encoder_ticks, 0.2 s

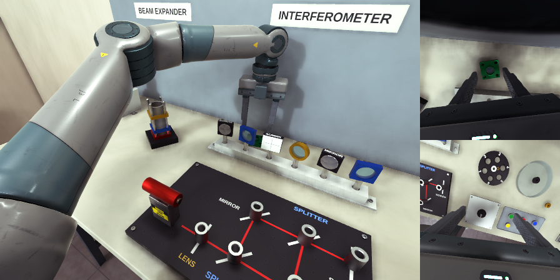R joints 6 133 21 117 140 -90 34, 365 -374 239, 0 0 -100, 0 -100 0, 128. L joints 111 19 -106 71 -69 88 -127, 708 115 49, 0 0 -100, 7 -100 0, 68. Torso joints 513. Base. Head 23 35. Camera 135 33 396, 76 32 -57, 39 -92 0
2115,3566,2289,3382,3646,1022,2430,128,3308,2267,846,2859,1265,3053,606,68,513,0,0,2048,2310,2442

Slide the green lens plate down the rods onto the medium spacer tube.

2115,3566,2289,3382,3646,1023,2430,128,3292,2270,829,2874,1257,3023,612,68,514,0,0,2048,2310,2442
